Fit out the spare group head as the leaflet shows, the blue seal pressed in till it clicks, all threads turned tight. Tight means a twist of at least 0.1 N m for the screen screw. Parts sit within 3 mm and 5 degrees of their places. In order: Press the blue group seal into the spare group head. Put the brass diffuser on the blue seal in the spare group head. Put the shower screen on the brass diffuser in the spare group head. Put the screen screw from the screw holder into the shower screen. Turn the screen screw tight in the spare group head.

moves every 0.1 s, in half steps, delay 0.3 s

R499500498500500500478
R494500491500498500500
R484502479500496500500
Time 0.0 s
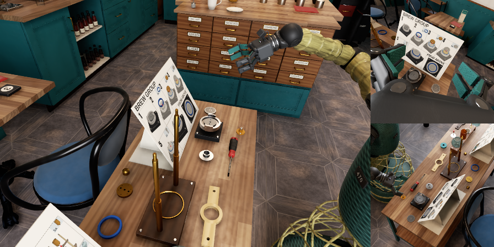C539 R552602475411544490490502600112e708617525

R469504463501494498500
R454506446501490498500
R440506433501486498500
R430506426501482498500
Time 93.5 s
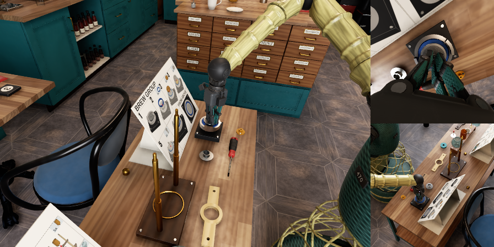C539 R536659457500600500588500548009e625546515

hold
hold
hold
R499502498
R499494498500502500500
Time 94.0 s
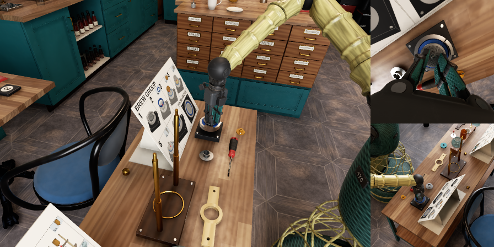C539 R536659457500600500588500548023e625546516

R499482498501502502540
R502460499505502503540
R508440498512500505540
R517424493522500513540
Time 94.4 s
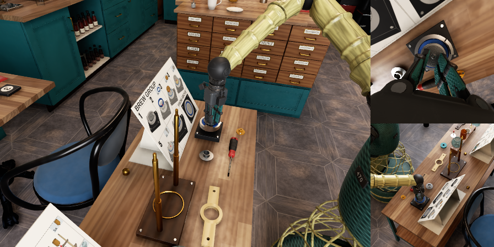C539 R536658457500600500588500548024e626546516

R528418490534500518540
R542420486541500520532
R550426484543500521500e526424460
R553436483541500520500e522434461
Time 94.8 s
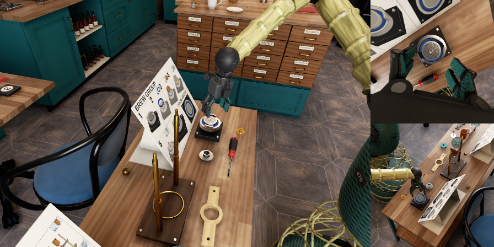C539 R539644457493599512588501547091e631539514

R551450482534500518500e515442463
R541466485524502510500
R530478488514502506500
R517490493507500502500
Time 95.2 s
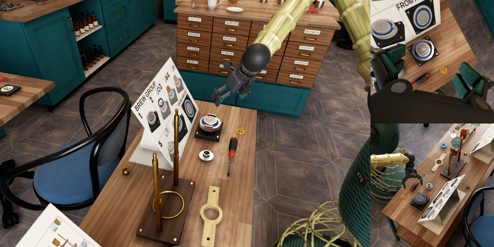C539 R549629453478589540588500548112e637524506

hold
hold
R499500498
hold
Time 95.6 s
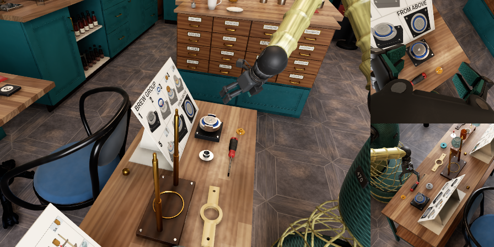C539 R555625452474584548588500547112e639517502

hold
hold
hold
hold
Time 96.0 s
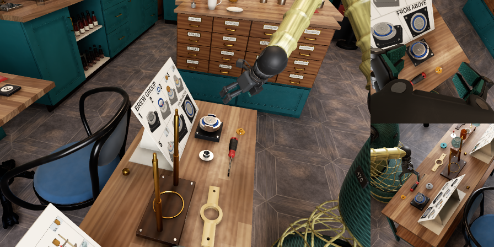C539 R555625451474584548588500547112e639517501

hold
hold
hold
hold
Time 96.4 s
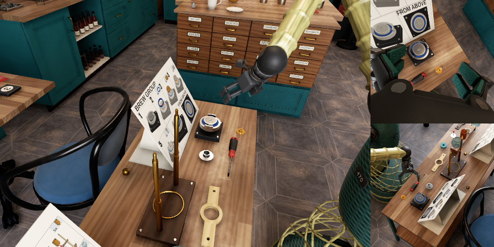C539 R555625451474584548588500547112e639517501

hold
hold
hold
hold
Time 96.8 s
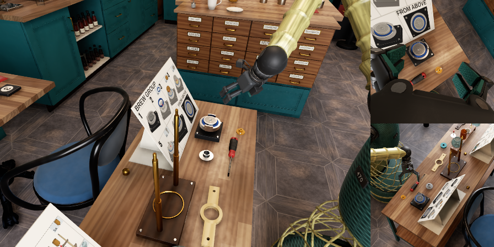C539 R555625451474584548588500547112e639517501

done
